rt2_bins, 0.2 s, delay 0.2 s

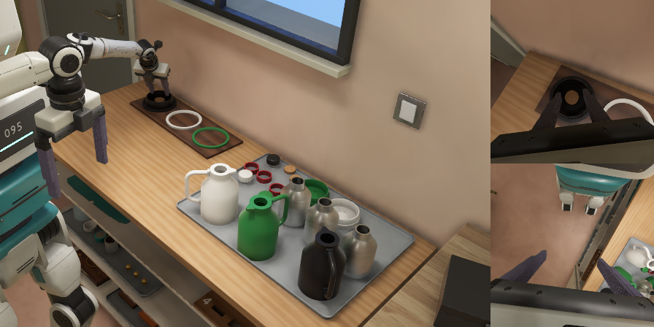R 371 -34 435, 0 0 -100, 0 100 0, 128. L -116 897 77, -12 46 -88, 97 26 0, 54. Base. Camera 1063 -668 1107, -36 73 -58, 88 47 5

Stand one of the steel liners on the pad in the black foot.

0 128 128 128 128 128 128 0 162 113 134 128 128 114 135 128 128 128
